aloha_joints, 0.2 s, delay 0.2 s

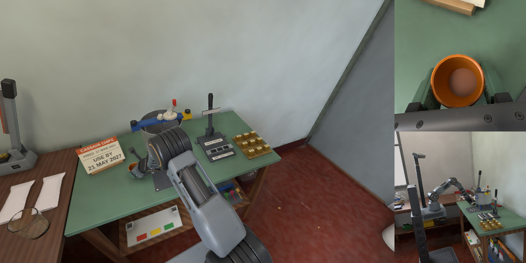R joints -10 56 93 120 25 37, 646 176 30, 58 48 -66, 64 -77 0, 55. Torso joints 580. Base. Head -27 40. Camera 16 128 749, 68 -35 -64, -45 -89 0
[-0.178, 0.971, 1.622, 2.102, 0.442, 0.639, 0.59, 0.580, 0.000, 0.000, 0.000, -0.471, 0.699]

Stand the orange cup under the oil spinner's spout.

[-0.175, 0.932, 1.645, 2.069, 0.436, 0.673, 0.56, 0.580, 0.000, 0.000, 0.000, -0.471, 0.699]
